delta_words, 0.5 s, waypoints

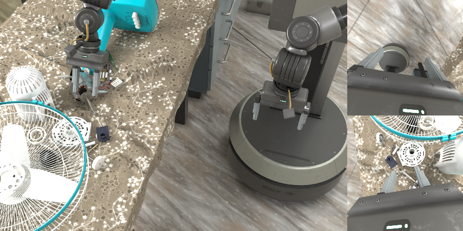R -277 1038 915, -14 86 -50, -97 -2 24, 49. L 266 1017 780, 0 100 0, -96 0 29, 110. Camera 1160, -1 79 62, 100 2 0

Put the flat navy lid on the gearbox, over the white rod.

R right 35 down 61 near 48 tipaway 3 ccw 26 tipright 2 open 1 L right 0
